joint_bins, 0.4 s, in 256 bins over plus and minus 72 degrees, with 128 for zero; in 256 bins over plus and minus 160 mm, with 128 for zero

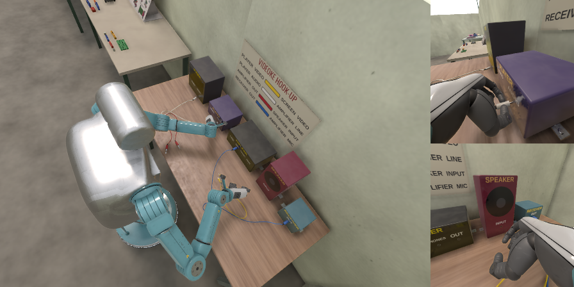R joints 11 50 -21 128 11 -67 105, 499 -277 116, 46 45 -76, 70 -71 0, 15, tips 17 25 106, 17 68 108, 6 44 74. L joints 49 -1 -44 62 -23 -94 138, 633 162 41, 58 2 -81, 3 -100 0, 0, tips 18 -35 106, 20 -55 108, 7 -45 62. Torso joints 291. Base. Camera 78 -458 1196, 35 37 -86, 85 -51 13

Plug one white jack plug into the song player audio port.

128 128 128 128 128 128 128 41 128 128 128 128 128 128 128 128 128 131 126 129 121 129 131 128 0 129 122 124 130 133 123 128 128 128 128 128 128 128
